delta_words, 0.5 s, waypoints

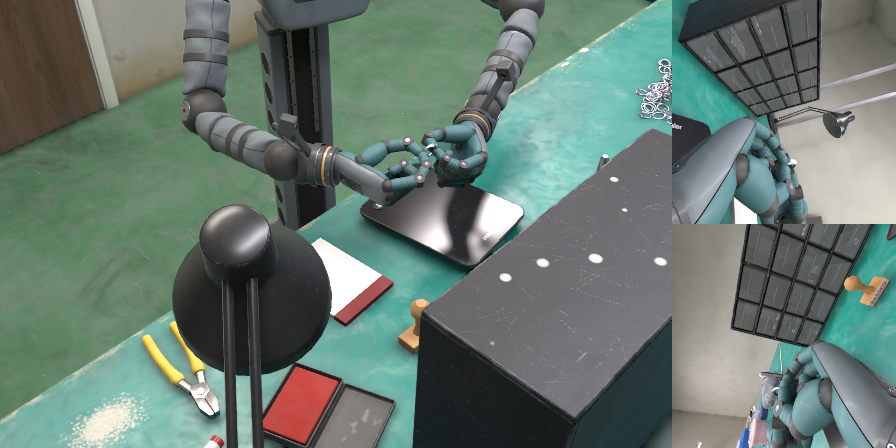R 111 639 871, 92 -27 29, 37 27 -89, 0, tips 17 40 106, 19 52 108, 6 45 63, -10 43 56, -22 42 50. L 113 642 872, -82 -32 -48, -44 -19 88, 0, tips 17 -38 106, 19 -52 108, 7 -44 73, -10 -40 66, -21 -39 59. Camera 1581, -2 66 75, 100 3 0

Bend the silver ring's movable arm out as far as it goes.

R right 0 tipaway 0t502515490i503484487m500500500r500500500l501500500 L right 0 tipaway 0t502487494i502512493m500500495r500500495l500500495
